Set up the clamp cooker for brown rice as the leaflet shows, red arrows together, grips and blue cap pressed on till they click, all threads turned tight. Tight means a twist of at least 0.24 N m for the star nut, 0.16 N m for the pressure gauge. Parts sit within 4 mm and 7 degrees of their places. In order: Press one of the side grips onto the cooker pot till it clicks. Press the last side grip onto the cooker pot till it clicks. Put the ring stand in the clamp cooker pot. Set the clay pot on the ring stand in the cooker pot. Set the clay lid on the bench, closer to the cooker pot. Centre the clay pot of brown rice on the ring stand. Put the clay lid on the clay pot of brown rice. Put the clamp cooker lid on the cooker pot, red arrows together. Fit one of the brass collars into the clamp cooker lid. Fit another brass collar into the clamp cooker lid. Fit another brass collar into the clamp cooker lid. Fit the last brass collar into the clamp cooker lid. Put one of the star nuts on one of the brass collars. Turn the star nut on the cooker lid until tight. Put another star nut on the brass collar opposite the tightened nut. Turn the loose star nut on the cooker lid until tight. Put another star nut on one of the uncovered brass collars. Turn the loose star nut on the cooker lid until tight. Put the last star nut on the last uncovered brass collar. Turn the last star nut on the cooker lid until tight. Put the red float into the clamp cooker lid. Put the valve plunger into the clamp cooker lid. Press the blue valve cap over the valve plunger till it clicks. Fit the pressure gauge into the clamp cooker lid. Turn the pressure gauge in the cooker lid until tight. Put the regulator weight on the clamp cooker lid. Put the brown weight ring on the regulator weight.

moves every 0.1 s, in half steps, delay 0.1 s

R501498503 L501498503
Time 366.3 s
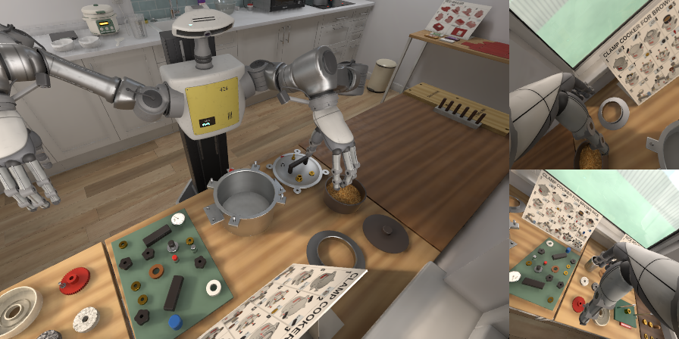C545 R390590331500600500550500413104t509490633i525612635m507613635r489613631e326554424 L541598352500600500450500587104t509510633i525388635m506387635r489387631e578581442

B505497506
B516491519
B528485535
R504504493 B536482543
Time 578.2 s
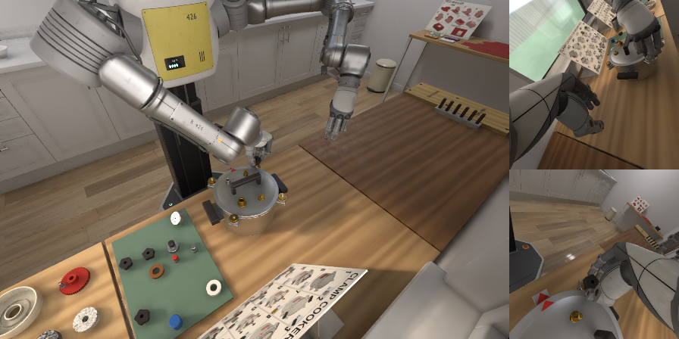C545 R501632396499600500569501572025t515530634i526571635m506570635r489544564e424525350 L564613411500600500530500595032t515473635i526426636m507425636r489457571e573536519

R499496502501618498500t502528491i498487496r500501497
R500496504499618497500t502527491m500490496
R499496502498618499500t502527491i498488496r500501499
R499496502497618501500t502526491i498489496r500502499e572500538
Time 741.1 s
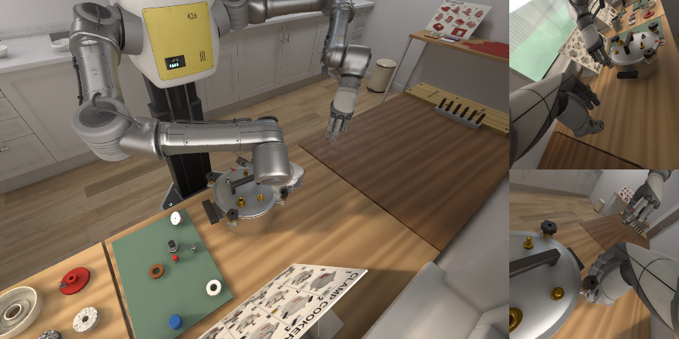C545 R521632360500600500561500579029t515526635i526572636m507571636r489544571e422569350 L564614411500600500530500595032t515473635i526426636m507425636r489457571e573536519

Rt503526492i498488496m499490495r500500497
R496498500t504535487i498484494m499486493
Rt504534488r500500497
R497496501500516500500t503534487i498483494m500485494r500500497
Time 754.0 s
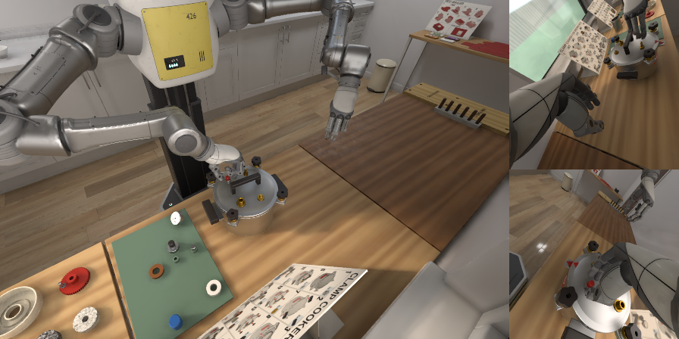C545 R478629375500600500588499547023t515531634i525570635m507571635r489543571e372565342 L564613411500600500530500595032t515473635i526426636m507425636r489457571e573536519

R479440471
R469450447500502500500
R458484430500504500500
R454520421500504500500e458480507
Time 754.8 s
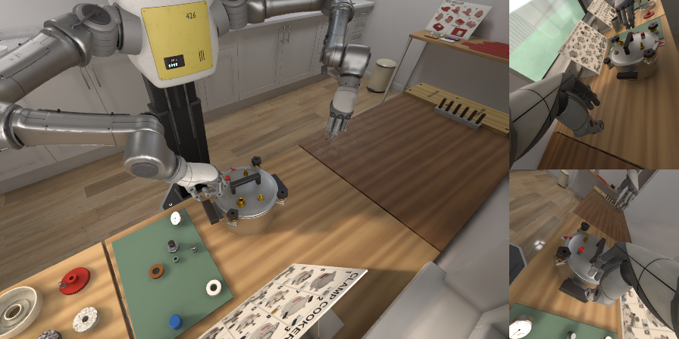C545 R464631349501600500590499543025t515530634i525571635m507571635r489543571e357557344 L564613411500600500530500595032t515473635i526426636m507425636r489457571e573536519

R458560430499504502500
R460562435499504502500
R466566441
R473562456498502499500
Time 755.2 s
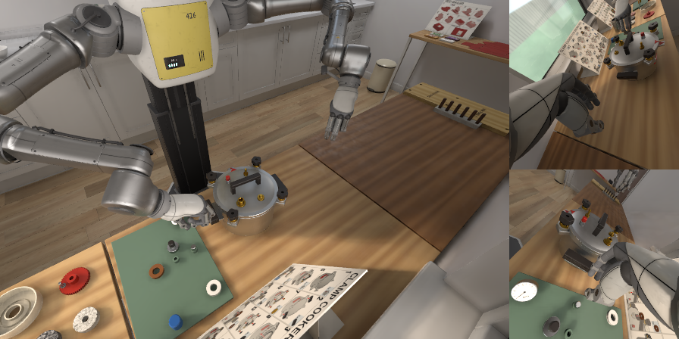C545 R456643337500600501591500541025t515530634i525571635m507571635r489543571e355561345 L564613411500600500530500595032t515473635i526426636m507425636r489457571e573536519

R484548475498502499500
R491528491
R496512498
hold
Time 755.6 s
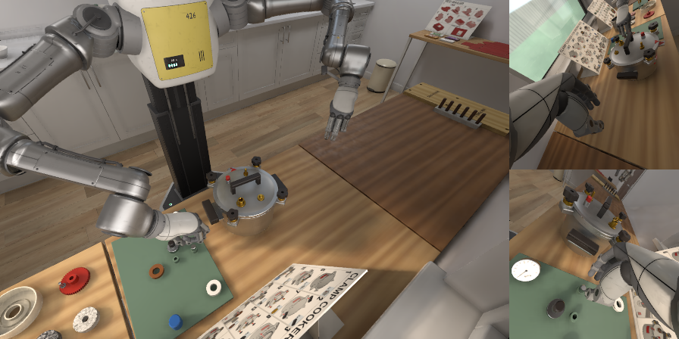C545 R453652331501600500591499540025t515530634i525571635m507571635r489543571e356567347 L564613411500600500530500595032t515473635i526426636m507425636r489457571e573536519

hold
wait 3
R501496503
hold
hold
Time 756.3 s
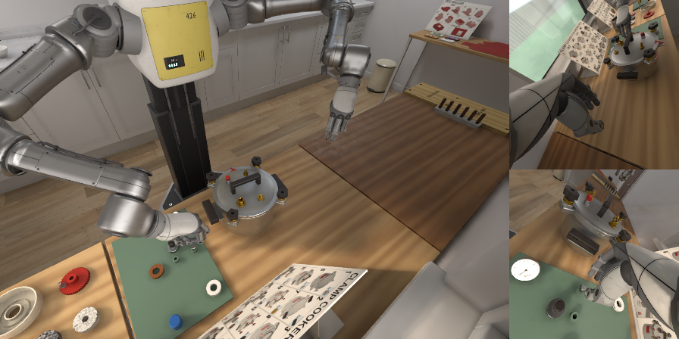C545 R454652332500600500591499540025t515530634i525571635m507571635r489543571e356567346 L564613411500600500530500595032t515473635i526426636m507425636r489457571e573536519

hold
R499518502e513508498
R498538504
R498548504
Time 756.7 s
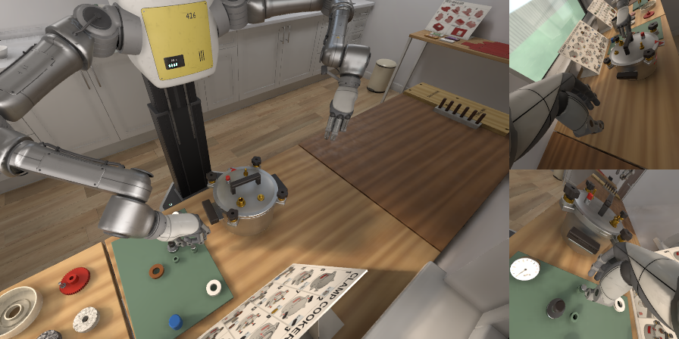C545 R454654332500600500591500540025t515530634i525571635m507571635r489543571e356567346 L564613411500600500530500595032t515473635i526426636m507425636r489457571e573536519

R497544501t500501500i500499500m500499500
R497530501t501504500i500496500m500496500
R499514502
Ri500495500m500496500
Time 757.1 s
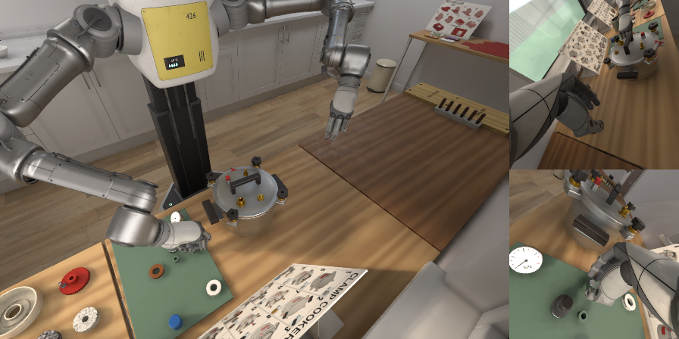C545 R454662332501600500591499540019t516533634i525568635m507568635r489543571e358573347 L564613411500600500530500595032t515473635i526426636m507425636r489457571e573536519

Rt500503500i500495500m500496500
Ri500495500m500496500
Rt500503500i500495500m500496500
Rt500503500i500495500m500496500
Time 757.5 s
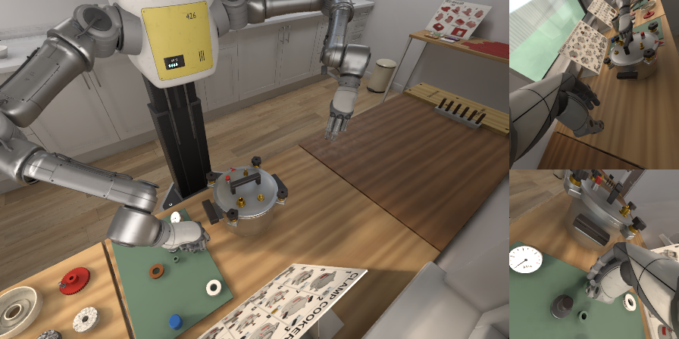C545 R454663332500600500591499540012t516535634i525563635m507564635r489543571e358573347 L564613411500600500530500595032t515473635i526426636m507425636r489457571e573536519

Rt500503500i500495500m500496500
Rt500499500i500498500m500495500
R497490501t500503499i500498499m499499499
R497482501t501508497i499497498m499498498r500500497
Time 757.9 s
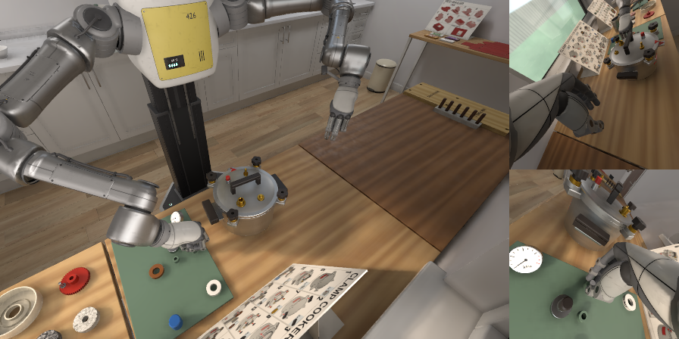C545 R454662332500600500591500540009t516535634i526559636m507561636r489543571e358572347 L564613411500600500530500595032t515473635i526426636m507425636r489457571e573536519

R499478502t501510497
R501476503t501508498m500497499r500500497
R503466504t500506499r500500497
R508452506t500506499i499496499r500500497
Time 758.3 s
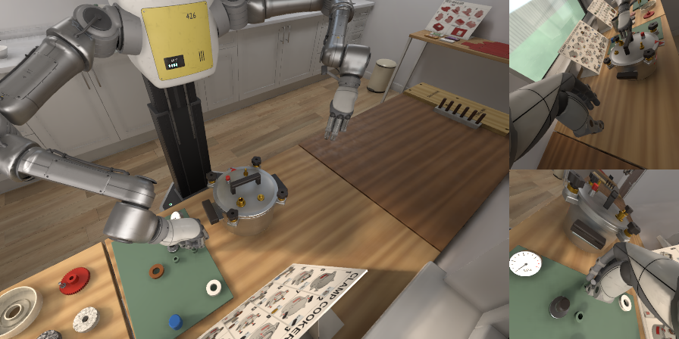C545 R454657332500600500591500540007t516538634i525560635m507562635r489543568e357569347 L564613411500600500530500595032t515473635i526426636m507425636r489457571e573536519

R523434517500498500500t500507498m500496498r500500497e510466490
R538422527t500507498r500500497
R549414535502496501500t500508498r500501497
R553414537502496501500t500508497r500501497
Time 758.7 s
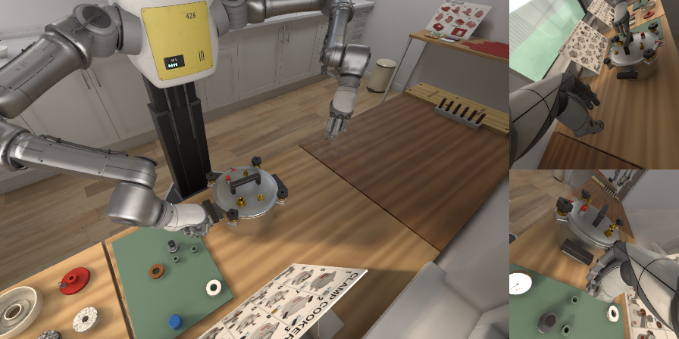C545 R461642336500600500591500542006t516538634i525559635m507562635r489544564e359562344 L564613411500600500530500595032t515473635i526426636m507425636r489457571e573536519

R555414536500496500500t500509497i499495498m500496498
R557418537500496500500t500509497m500495498r500501498
R563430543500494500500t500509497e555478486
R572444547t500509498r500501499e568484486
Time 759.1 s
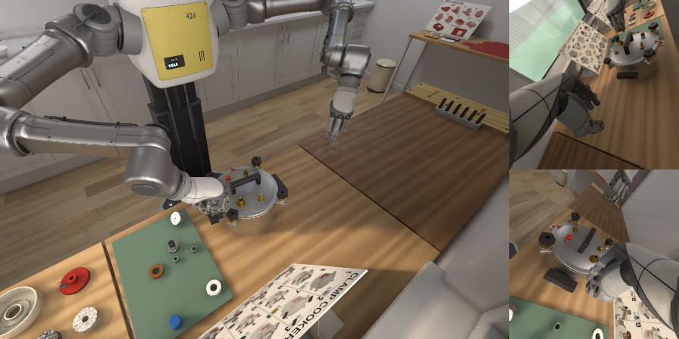C545 R473626344500600500589500545006t517538634i525559635m507562635r489545561e367556342 L564613411500600500530500595032t515473635i526426636m507425636r489457571e573536519

R577462552500496500500t500509498r500502499
R575480551501496498500t500509498
R555498538t500509497
R531510523t500510497
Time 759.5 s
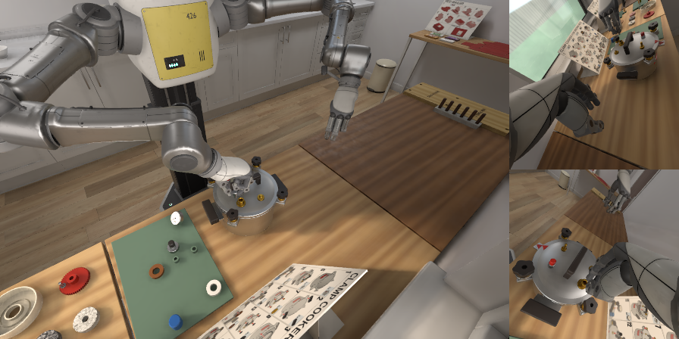C545 R488621353500600500588500547006t516538634i525559635m507562635r489547560e380557340 L564614411500600500530500595032t515473635i526426636m507425636r489457571e573536519

R510510510t500509497
Rt500509497
Rt500509497
Rt499509497
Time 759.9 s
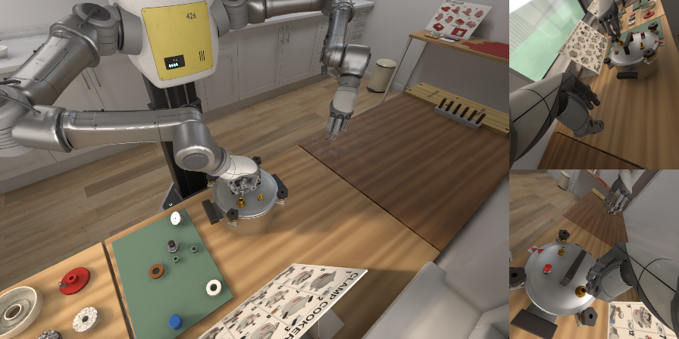C545 R490623355500600500588500547006t517538634i525559635m507562635r489547560e382558340 L564613411500600500530500595032t515473635i526426636m507425636r489457571e573536519

Rt499509497
Rt499509497
Rt499509497
R496498500t499509497
Rt499509497
Rt499509497
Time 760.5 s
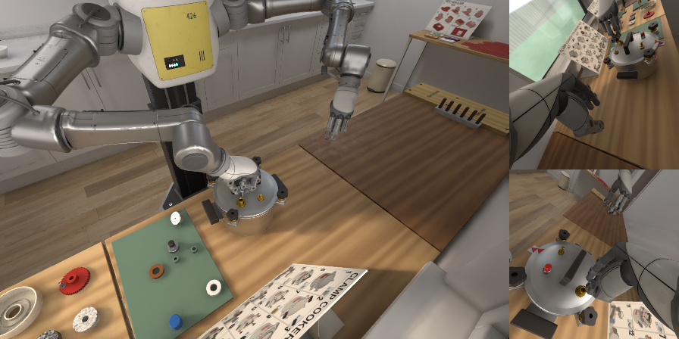C545 R490623354500600500588500547006t517538634i525559635m507562635r489547560e382558340 L564613411500600500530500595032t515473635i526426636m507425636r489457571e573536519

Rt499509497
Rt499509497
R497508501t499509497
R498524499t499509498i499496499
R498536499t499509498
R497536501t499509497
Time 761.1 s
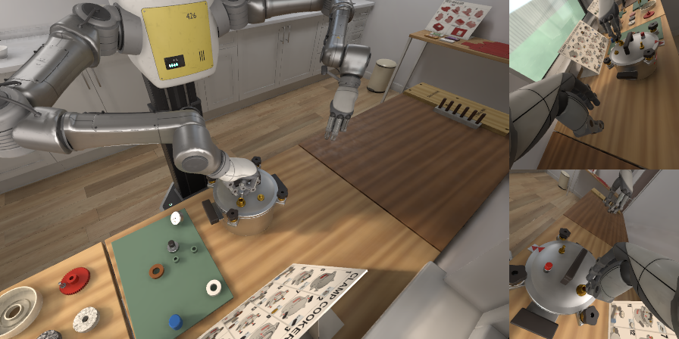C545 R490626354500600500588500547006t516538634i525559635m507561635r489547560e382561341 L564613411500600500530500595032t515473635i526426636m507425636r489457571e573536519

R496526503t499509497
R499512502t499510497
Rt499510497
Rt499510497
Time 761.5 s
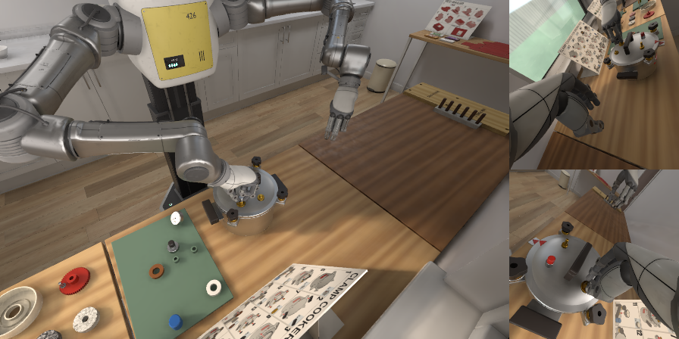C545 R490630354500600500588500547006t516537634i525559635m507561635r489547560e382563341 L564613411500600500530500595032t515473635i526426636m507425636r489457571e573536519

Rt499510497
Rt499505499i500498500m500498499
R499498502t500501500i500501500m500501500
Rt500499500
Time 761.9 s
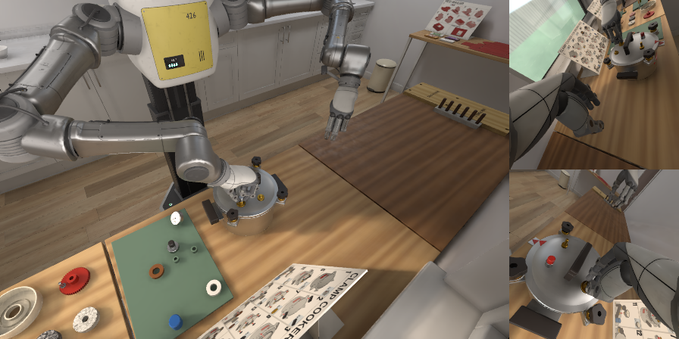C545 R490630354500600500588500547007t516536634i526559636m507561635r489547560e382563341 L564613411500600500530500595032t515473635i526426636m507425636r489457571e573536519

Rm500501500
Rt500500499i500501500m500501500
R497498501t500499500i500502500m500502500
Rt499496500i500506500m500505500
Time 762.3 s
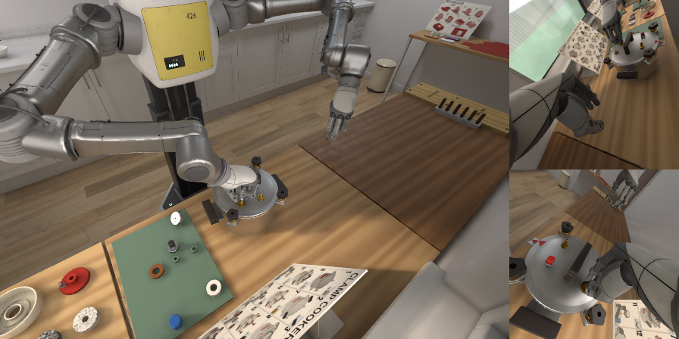C545 R490630354500600500588500547011t516535634i525560635m507563635r489547560e382563341 L564613411500600500530500595032t515473635i526426636m507425636r489457571e573536519

Rt499493500i500510500m500507500r500498505
Rt499495500
Rt500498500r500499506
R497488501t500501500r500499506
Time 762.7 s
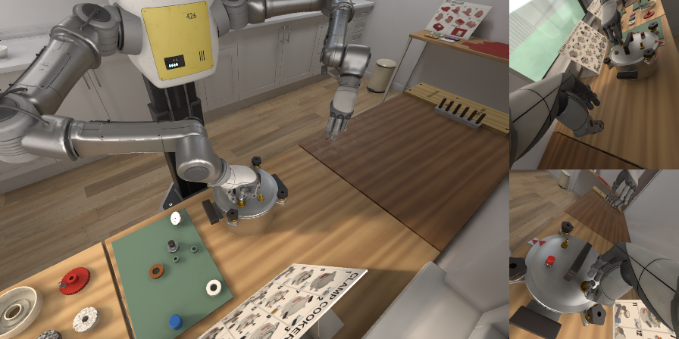C545 R490630354500600500588500547024t515529634i525570635m507570635r489545565e382563341 L564613411500600500530500595032t515473635i526426636m507425636r489457571e573536519

R497470501t500502500r500499505
R490458485500504500500t500498500i500504500m500504500r500498504e496470495
R476456460500510500500t499494500i500507500m500508500r500499502
R462468435500516500500t498491500i500510500m500510500
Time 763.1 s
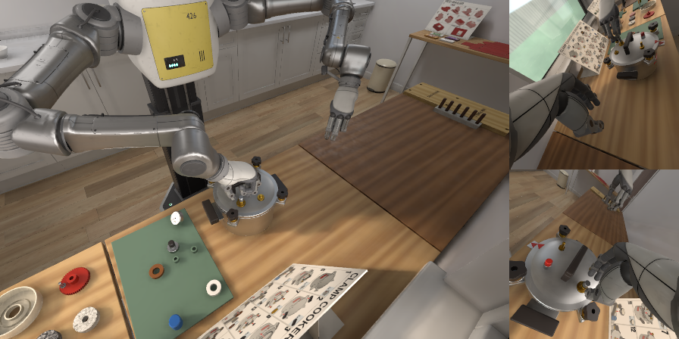C545 R488624350500600500590500544029t515528634i525574635m507573635r489543571e379558340 L564614411500600500530500595032t515473635i526426636m507425636r489457571e573536519

R453486418500522500500i500507500
R449504409500526500500
R449518409500526500500
R451528413499524502500
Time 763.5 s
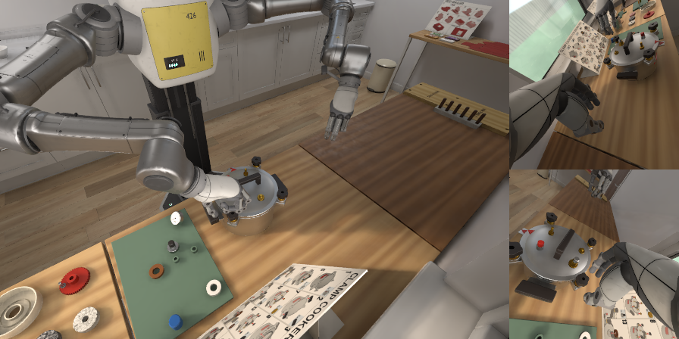C545 R478623332501600500596499528043t514521634i525581635m507580635r489543571e370556341 L564613411500600500530500595032t515473635i526426636m507425636r489457571e573536519

R452538416499524502500e479510505
R454542417498526499500e485510503
R453544418498526499500
R453544418498524499500
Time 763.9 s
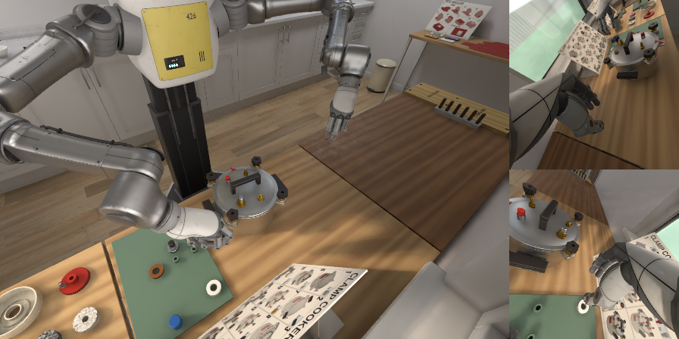C545 R468632315500600501599500510043t514521634i525581635m507580635r489543571e365558342 L564614411500600500530500595032t515473635i526426636m507425636r489457571e573536519

R454542417497524501500
R453544418499524502500
R455544419500526500500
R455544422498526499500
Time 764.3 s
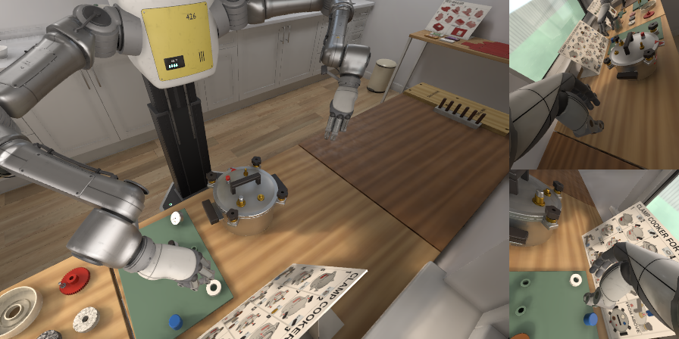C545 R460640299500600501600500495043t514521634i525581635m507580635r489543571e364562343 L564613411500600500530500595032t515473635i526426636m507425636r489457571e573536519

R459542424497524501500
R467538439497518501500e524522501
R479534464497510501500
R488524484497506501500
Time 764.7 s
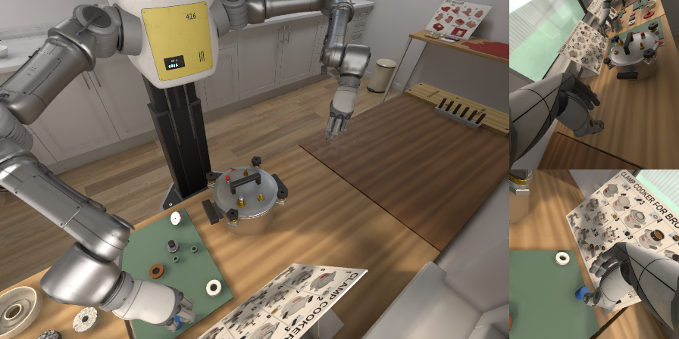C545 R452649284500600501598500480043t514521634i525581635m507580635r489543571e367567344 L564613411500600500530500595032t515473635i526426636m507425636r489457571e573536519

hold
hold
hold
hold
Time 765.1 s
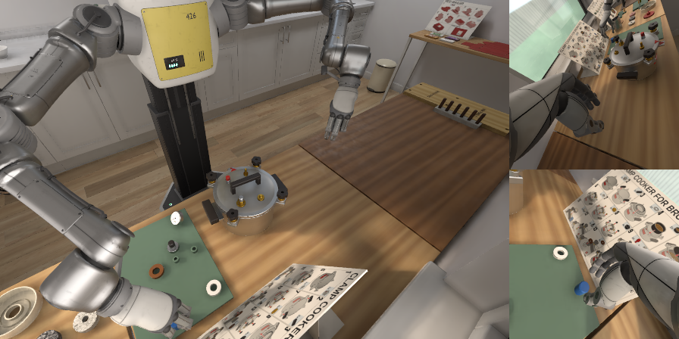C545 R451652283500600500598500479043t514521634i525581635m507580635r489543571e368569344 L564613411500600500530500595032t515473635i526426636m507425636r489457571e573536519

hold
R501498503
R503496504
hold
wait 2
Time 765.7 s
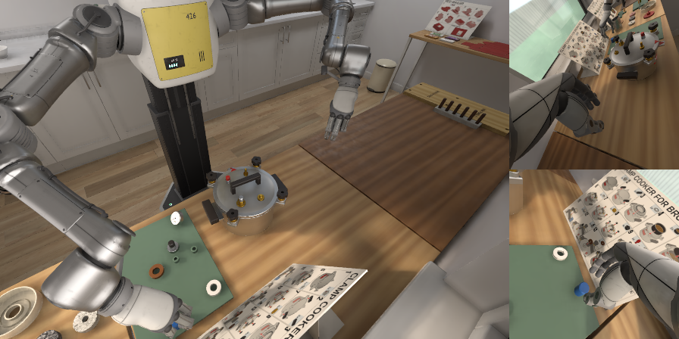C545 R452651283500600500598500479043t514521634i525581635m507580635r489543571e368569344 L564613411500600500530500595032t515473635i526426636m507425636r489457571e573536519

R499518502
R499538502
R499548502
R499542502t500503500i500498500m500499500
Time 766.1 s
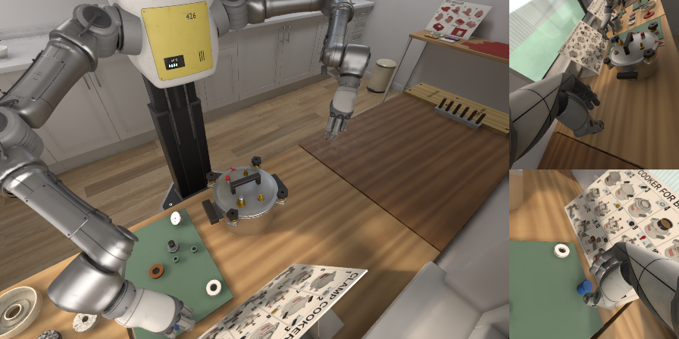C545 R452658283500600500598500479043t514521634i525581635m507580635r489543571e370573345 L564613411500600500530500595032t515473635i526426636m507425636r489457571e573536519

R498530504t501506500i500495500m500495500
R498514504t501509500i500492500m500492500
Rt502511500i500490500m500490500
Rt502509500i500489500m500489500
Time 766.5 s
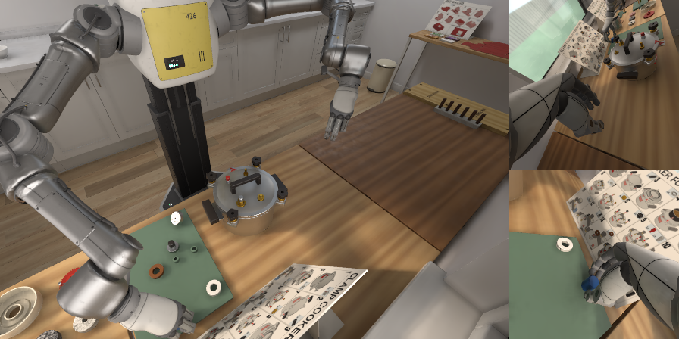C545 R451662283500600500598500479027t515530634i525573635m507573635r489543571e372576345 L564613411500600500530500595032t515473635i526426636m507425636r489457571e573536519

Rt500505498i500497499m500497499
Rt501514495i499494497m499495497r500500497
R501494503t502525490i498490496m499491495
R502478505t502526491i498488497m499489496r500500497
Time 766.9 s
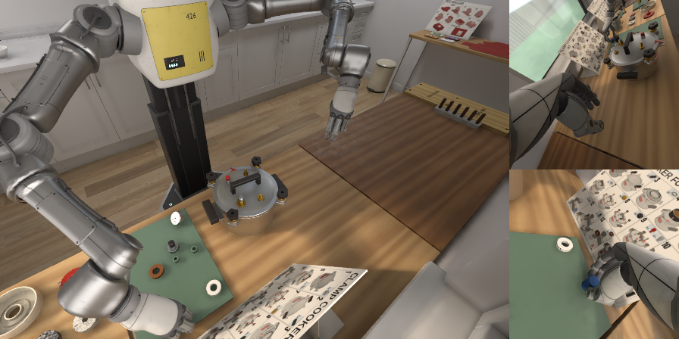C545 R452662283500600500598500479020t516533633i526570635m507570634r489543569e372576345 L564613411500600500530500595032t515473635i526426636m507425636r489457571e573536519

R504460514t502524492i498487497m500489496r500500497
R515446535500498500500t502523492i498486496m500488496r500500497e481462492
R528442558t501523492m500488495r500500497e476454494
R536440573500498500500t501523491r500501497
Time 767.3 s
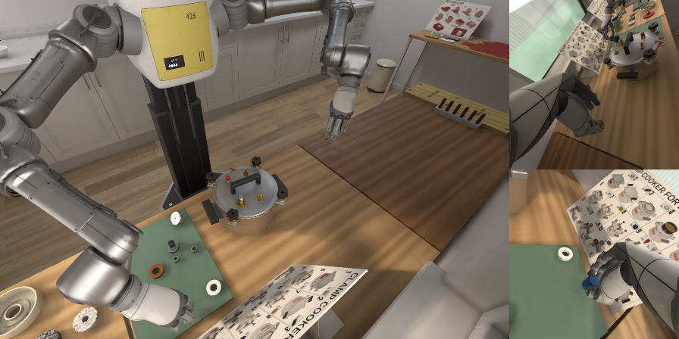C545 R454654288500600500598500479019t516535633i526570635m507570635r489543566e368571344 L564613411500600500530500595032t515473635i526426636m507425636r489457571e573536519

R541440581501498498500t501523491r500501497
R542440583501496498500t501523491r500501497
R542442583t501523491
R542444583502496501500t501523491r500501498
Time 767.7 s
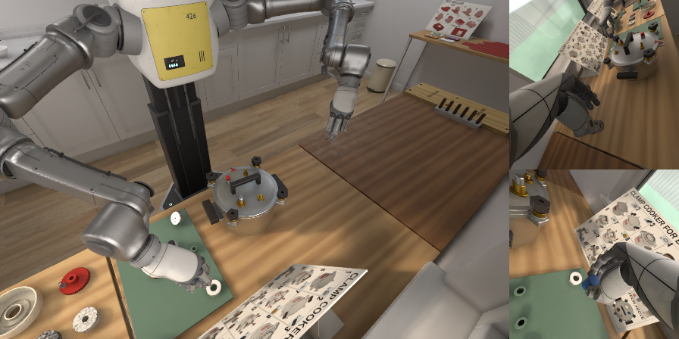C545 R464641306500600499598500481019t516535633i526570635m507570635r489545562e362562344 L564613411500600500530500595032t515473635i526426636m507425636r489457571e573536519

R543442582t501523491
R541440581t501523491r499502499
R540442582501496498500t501523492
R542446583t501523492
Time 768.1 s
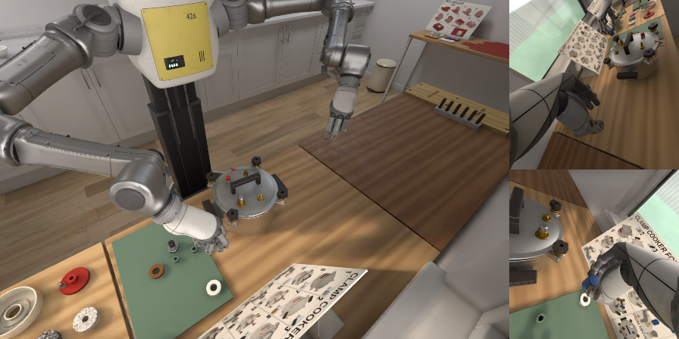C545 R473629323500600499599500483019t516535633i526570635m507570635r489547560e363559343 L564613411500600500530500595032t515473635i526426636m507425636r489457571e573536519

R544450584t501523492e532488492
R544456587502496501500t501523491e536494492
R546464592t501523491e542506493
R547474591t501523491e548516494
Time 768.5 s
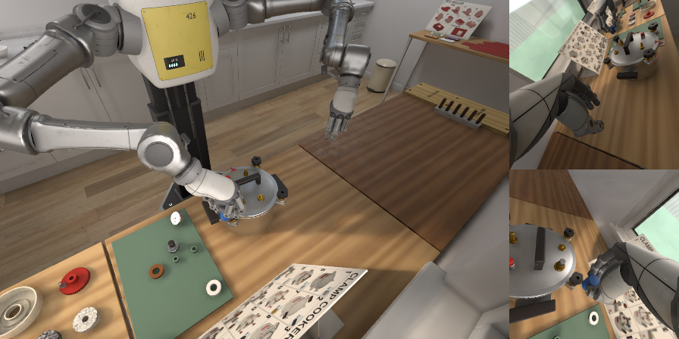C545 R482620341500600500599500485019t516535633i526570635m507570634r488547560e369559342 L564613411500600500530500595032t515473635i526426636m507425636r489457571e573536519

R542484583500498500500t500523491e552518496
R531500562500496500500t500523491
R517510536t500523491
R505510516t500523491i498486495
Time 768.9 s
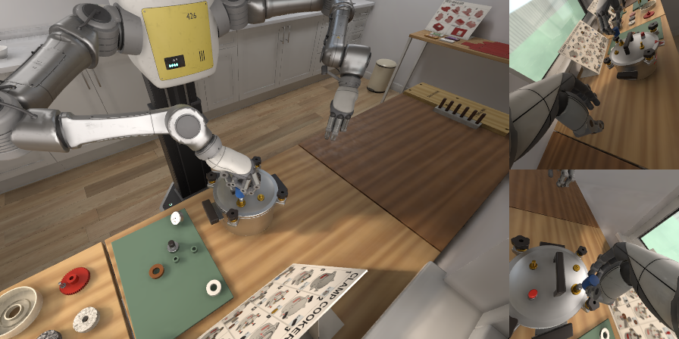C545 R489619353500600500599500487019t516535633i526570635m507570634r488547560e376562341 L564613411500600500530500595032t515473635i526426636m507425636r489457571e573536519

R499502506501500498500t500523492
Rt500523491
Rt500523492
Rt500523492
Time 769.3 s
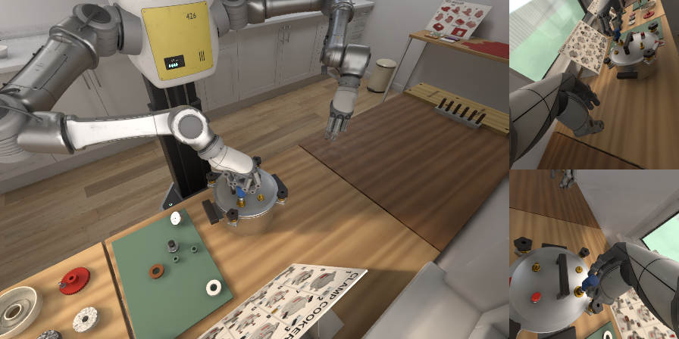C545 R490620354500600500599500487019t516534633i526569635m507569634r488547560e377563341 L564613411500600500530500595032t515473635i526426636m507425636r489457571e573536519

Rt500523492
R496500500t500523492
Rt500524491i498487496
R496500500t500524491
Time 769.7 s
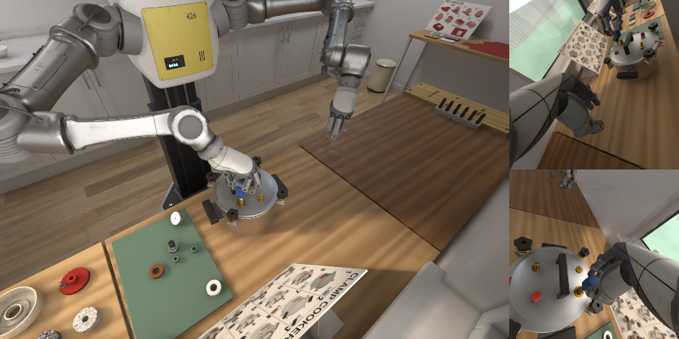C545 R490620354500600500599500487019t516534633i526569635m507569634r488547560e377563341 L564613411500600500530500595032t515473635i526426636m507425636r489457571e573536519

Rt500524491
Rt500524491
Rt500524491
R497500501t500524491
R495506502t499524491
R493516501t499524491
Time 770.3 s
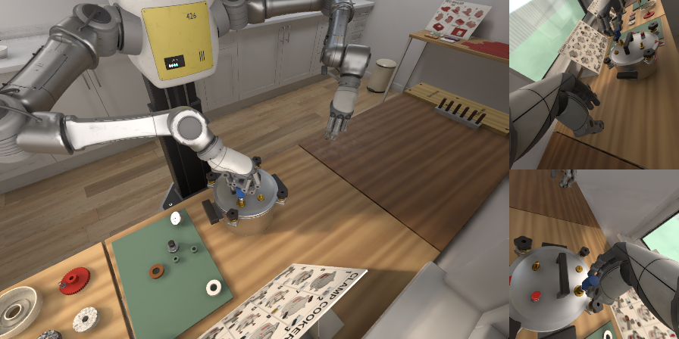C545 R489621354500600500599500487019t516534633i526569635m507569634r488547560e376564342 L564613411500600500530500595032t515473635i526426636m507425636r489457571e573536519

R496526500t499524491
R497532501t499524491
R499536502t499524491
R497528501t499524491
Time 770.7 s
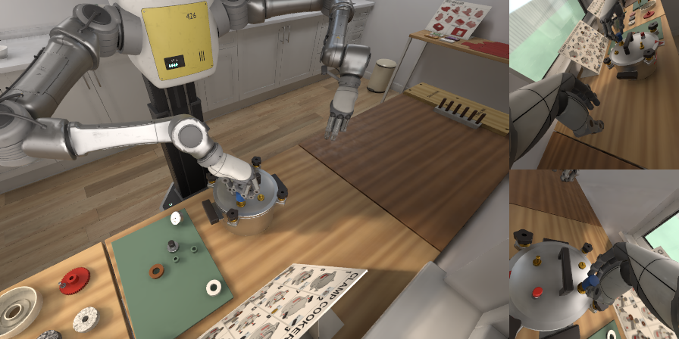C545 R489627354500600500599500487019t516534633i526569635m507569634r488547560e376568342 L564613411500600500530500595032t515473635i526426636m507425636r489457571e573536519

Rt499524491
R496502503t499524492
Rt499524492
Rt499524491m500490496
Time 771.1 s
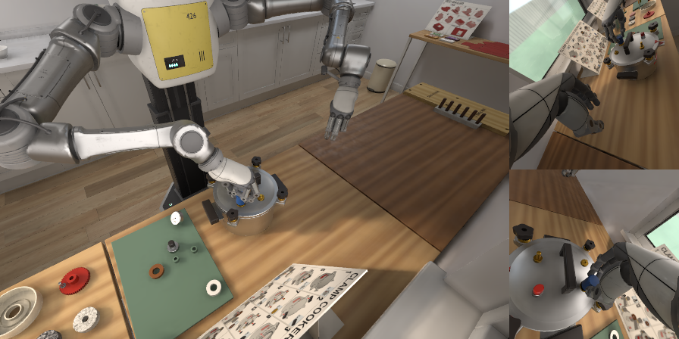C545 R489629354500600500599500487019t516534634i526569635m507569634r488547560e376570343 L564613411500600500530500595032t515473635i526426636m507425636r489457571e573536519

R499502502t499524491
R499508502t499524491
R497514501t499524491
R497514501t499524491
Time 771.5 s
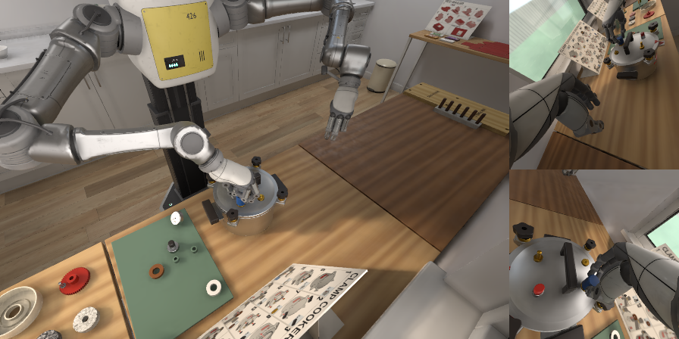C545 R489630354500600500599500487019t516534634i526569635m507569634r488547560e376571343 L564613411500600500530500595032t515473635i526426636m507425636r489457571e573536519

R497516501t499524491
Rt499523491
Rt499524491
Rt499524491
Rt499524491
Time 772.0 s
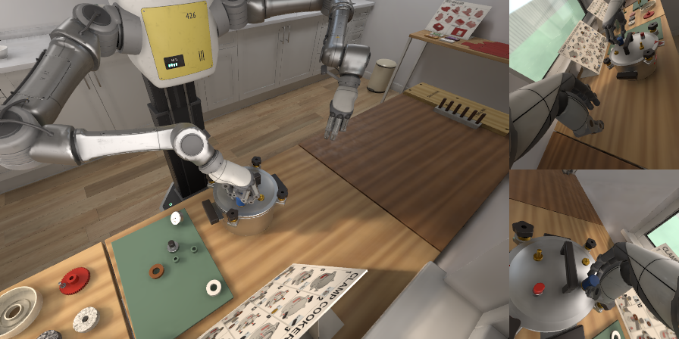C545 R489631354501600500599499487019t516534633i526568635m507569634r488547560e376571343 L564613411500600500530500595032t515473635i526426636m507425636r489457571e573536519

R497506501t499524491
R497496501t499524491
R497492501t499524491
Rt498524492
Rt498524491
